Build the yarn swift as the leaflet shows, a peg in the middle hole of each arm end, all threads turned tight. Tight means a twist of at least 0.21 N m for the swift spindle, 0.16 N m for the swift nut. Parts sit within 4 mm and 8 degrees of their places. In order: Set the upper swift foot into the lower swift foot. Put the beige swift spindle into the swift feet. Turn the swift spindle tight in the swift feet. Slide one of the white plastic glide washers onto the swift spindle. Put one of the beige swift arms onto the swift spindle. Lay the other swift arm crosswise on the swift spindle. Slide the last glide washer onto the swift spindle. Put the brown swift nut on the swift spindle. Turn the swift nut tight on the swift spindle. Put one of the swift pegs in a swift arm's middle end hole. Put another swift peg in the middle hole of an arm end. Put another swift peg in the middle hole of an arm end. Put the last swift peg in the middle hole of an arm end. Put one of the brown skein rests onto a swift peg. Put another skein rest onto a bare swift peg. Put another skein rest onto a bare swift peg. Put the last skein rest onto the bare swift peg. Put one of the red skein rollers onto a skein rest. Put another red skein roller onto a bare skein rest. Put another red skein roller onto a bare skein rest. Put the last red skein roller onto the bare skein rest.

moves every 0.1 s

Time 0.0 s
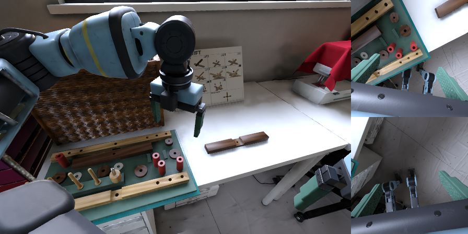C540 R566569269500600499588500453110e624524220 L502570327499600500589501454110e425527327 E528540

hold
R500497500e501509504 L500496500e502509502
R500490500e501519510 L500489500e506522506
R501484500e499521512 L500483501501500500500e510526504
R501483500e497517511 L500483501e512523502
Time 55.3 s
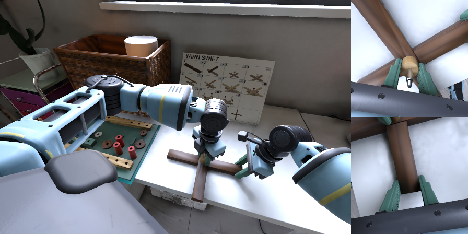C541 R557626321466594510527500596035e591571240 L528621330499600500540500408030e452558342 E539541

L502501499500551499500e500495501
L502501499500551499500
L502501499500551499500
L502501499500551499500
L502501498499551498500e499494501
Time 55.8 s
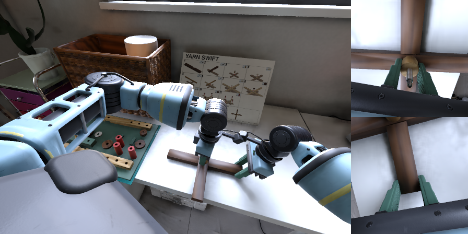C541 R557626321466594510527500596035e591571240 L528621330499600501447500415030e452556342 E539541

L502501498499552499500
L501501498500551499500
L501501498500551499500
L501501498500551499500
L501501498499548499500e501497500
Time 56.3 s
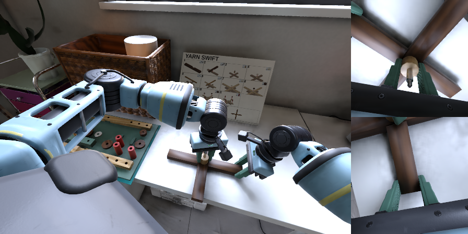C541 R557626321466594510527500596035e591571240 L528621330499600501400499496030e453554342 E539541

L501501498499530499500
hold
hold
hold
L500501498499507499500
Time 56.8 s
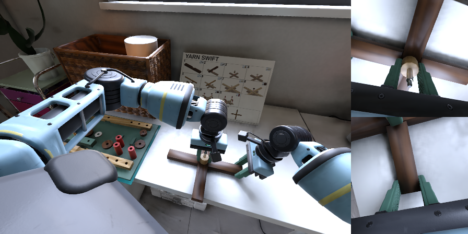C541 R557626321466594510527500596035e591571240 L528621330499600501402499522030e453554342 E539541

L500501498499513499500
L500501498499509499500
hold
hold
L500501498500507499500
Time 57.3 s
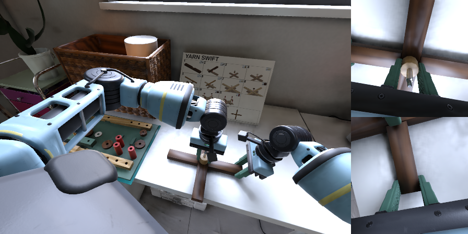C541 R557626321466594510527500596035e591571240 L528621330499600500406499533030e453554342 E539541

L500501498500513499500
L500501499499510500500
hold
hold
L500501499500507499500
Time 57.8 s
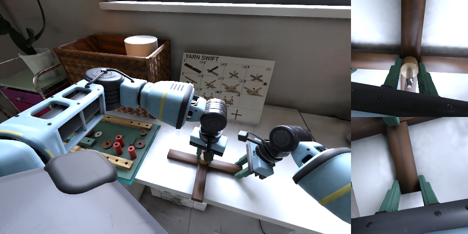C541 R557626321466594510527500596035e591571240 L528621330499600500410499544030e453554342 E539541

L500501499500513499500
L501501499500510500500
hold
hold
L501501500499508499500
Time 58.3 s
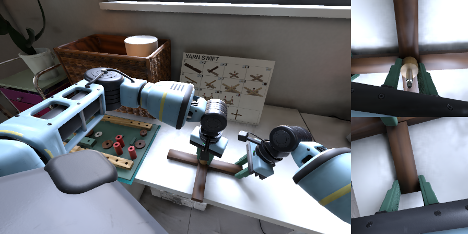C541 R557626321466594510527500596035e591571240 L528621330499600501416499554030e453554342 E539541

L501501500499514499500
L501501500500511499500
hold
hold
L501501500500508499500e502498500
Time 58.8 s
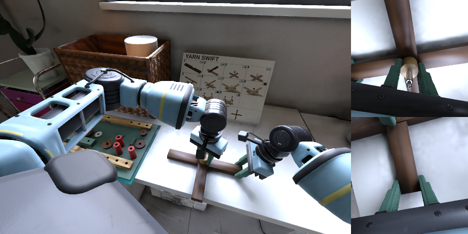C541 R557626321466594510527500596035e591571240 L528621330499600500423499564030e453554342 E539541

L501501500500513499500
L501501499499510500500
hold
hold
L501501500500508499500
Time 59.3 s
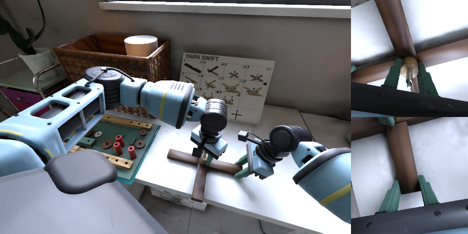C541 R557626321466594510527500596035e591571240 L528621330499600500431499573030e453553342 E539541

L501501500500513499500
L501501499500510499500
hold
hold
L501501499499508500500
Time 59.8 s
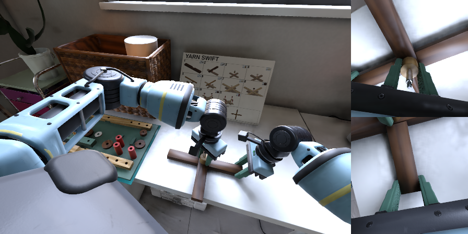C541 R557626321466594510527500596035e591571240 L528621330500600501440499580030e453553342 E539541

L501501499499514500500
L501501499499511499500
hold
hold
L501501499500507500500
